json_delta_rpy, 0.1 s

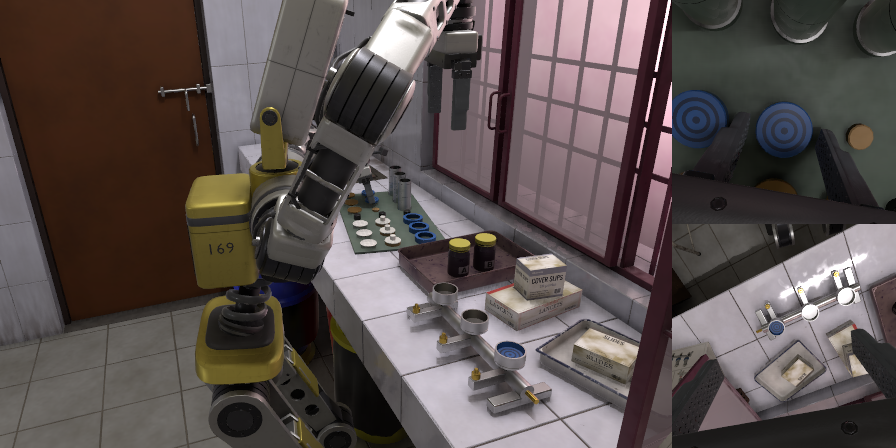R 303 -157 1324, 0 0 -100, 0 100 0, 110. L 343 727 858, 25 -2 -97, -8 -100 0, 57. Base. Camera 40 -963 1506, 10 91 -40, 99 -12 -4

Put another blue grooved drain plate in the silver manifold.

{"left": {"grip": 0.37}}
